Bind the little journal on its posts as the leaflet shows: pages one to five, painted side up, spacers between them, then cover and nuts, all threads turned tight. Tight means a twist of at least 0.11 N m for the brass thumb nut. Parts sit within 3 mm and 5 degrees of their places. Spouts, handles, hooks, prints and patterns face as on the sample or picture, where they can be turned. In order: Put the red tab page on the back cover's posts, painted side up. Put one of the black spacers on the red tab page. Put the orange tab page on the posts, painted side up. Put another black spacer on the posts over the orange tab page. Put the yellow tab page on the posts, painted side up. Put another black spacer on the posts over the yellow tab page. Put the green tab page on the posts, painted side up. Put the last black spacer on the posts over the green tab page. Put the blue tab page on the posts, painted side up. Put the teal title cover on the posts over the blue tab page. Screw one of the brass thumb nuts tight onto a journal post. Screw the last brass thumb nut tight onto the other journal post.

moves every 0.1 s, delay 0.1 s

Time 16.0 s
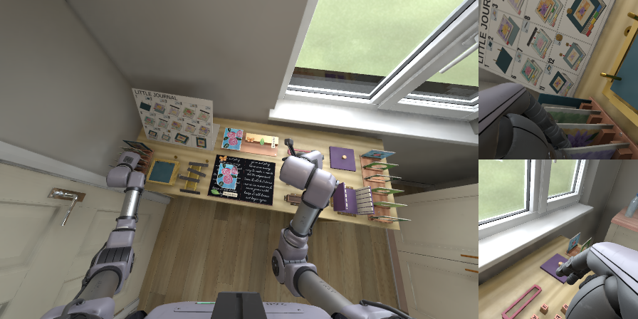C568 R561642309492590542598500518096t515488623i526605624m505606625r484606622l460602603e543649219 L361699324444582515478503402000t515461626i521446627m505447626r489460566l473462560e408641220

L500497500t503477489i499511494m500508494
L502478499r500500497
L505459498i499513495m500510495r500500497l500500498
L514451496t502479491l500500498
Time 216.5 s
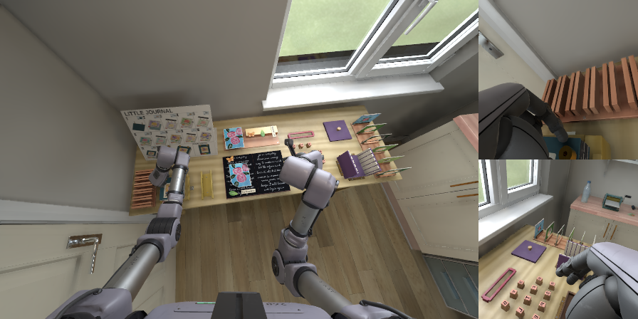C569 R560644308493590542599500517096t515488623i526605624m505606625r484606622l460602603e541651217 L401709303500600501569499572012t515473624i522434625m505457574r489460566l473463559e439646241

L501500500499471500500
L501501500499480500500
L500501501499489500500
hold
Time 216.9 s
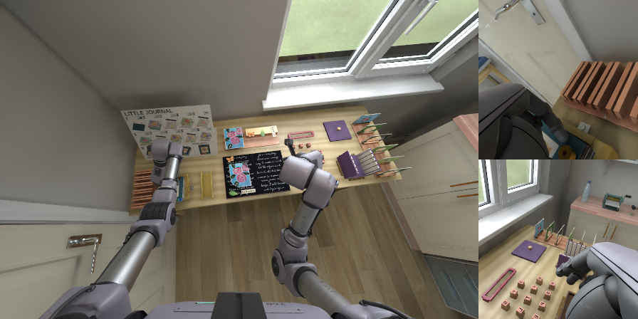C569 R560644308493590542599500517096t515488623i526605624m505606625r484606622l460602603e541651217 L401709303500600500536500593012t515473624i522434625m505457574r489460566l473463559e436639253

hold
hold
Lt500498500i500502500
L500500500501501500500t500496500i499503500
L500500499501506500500
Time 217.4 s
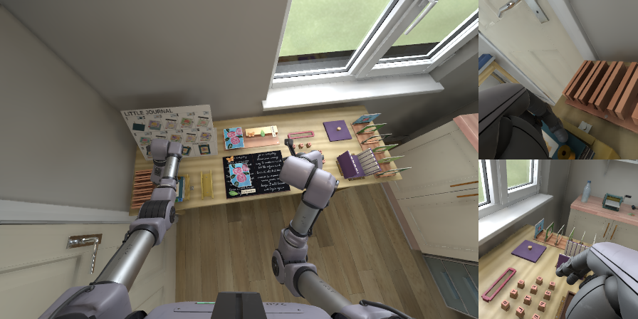C569 R560644308493590542599500517096t515488623i526605624m505606625r484606622l460602603e541651217 L401709303500600499535501594012t515472624i522434625m505457574r489460566l473463559e435638254

L500500499500512500500t500497500i500503500
L501501499500518500500t500497500i500503500
L500501500500524500500t500502500i500503500
L500501498500531500500i500503500
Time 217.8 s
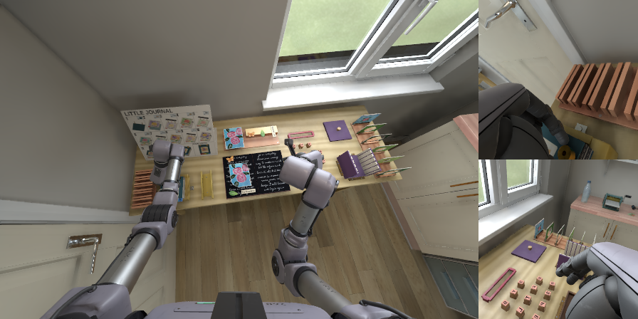C569 R560644308493590542599500517096t515488623i526605624m505606625r484606622l460602603e541651217 L401709303500600500550500587006t515469624i522438625m505457574r489460566l473463559e437641250

L500501498500537500500i500504500
L499501499500540500500i500504500
L499500500500542500500t501496499i500502499
L499500500501541500500t501490498i500507497m500500498r500500498l500500498
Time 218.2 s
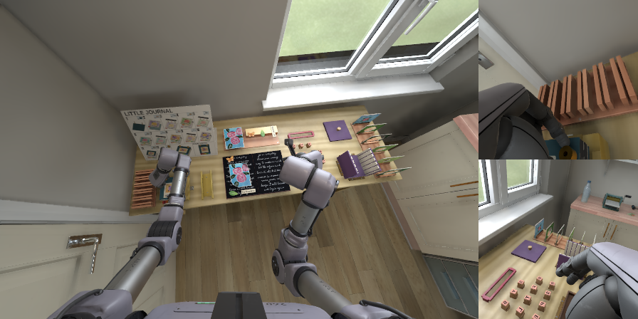C569 R560644308493590542599500517096t515488623i526605624m505606625r484606622l460602603e541651217 L401710303501600500587500549007t515471624i521441625m505457574r489460566l473463559e440648237

L499501499501542500500t501485496i499511495m500500497r500500497
L498500499501542500500i499512495m500500497l500500497
L499500500501542500500m500500497r500500497
L499500500501541500500m500500497r500500497l500500498
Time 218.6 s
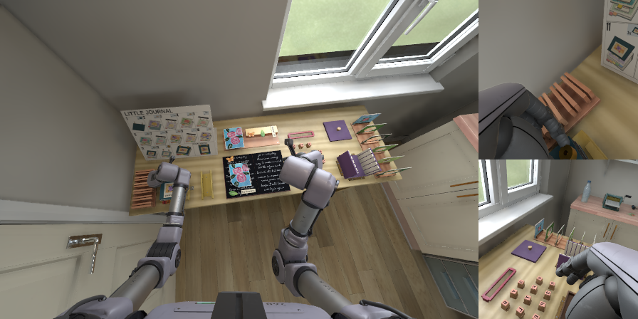C569 R560644308493590542599500517096t515488623i526605624m505606625r484606622l460602603e541651217 L400710303500600500599499489003t514468623i521442625m505457571r489460563l473462557e439652219

L499500501500541500500m500500497l500500498
L499500501500541500500t503489497m500500497r500500497l500500498
L499500501501541499500
L499500501501542499500m500500497r500499497l500499498
